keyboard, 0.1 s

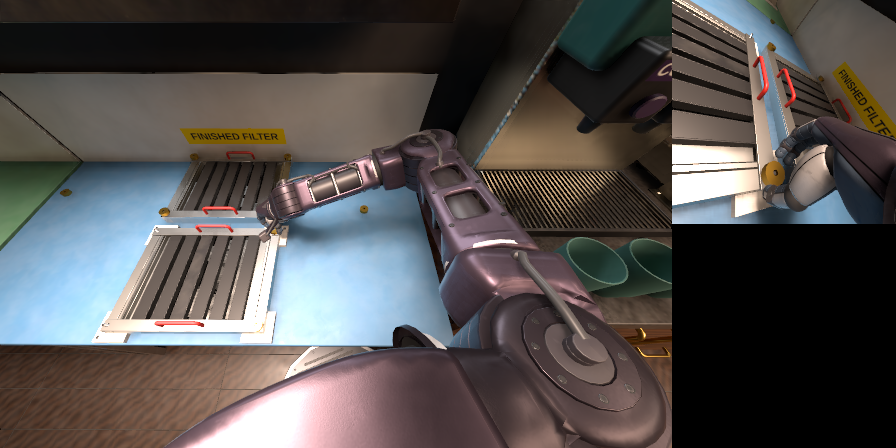R -174 519 339, 0 100 1, -77 0 64, 31, tips 12 17 105, 20 61 105, 5 61 105, -8 34 54, -18 34 48. Base. Head -20 56. Camera 571, 0 83 56, 100 0 0

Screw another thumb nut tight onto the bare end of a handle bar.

> d5 r12 w2 q1 x1
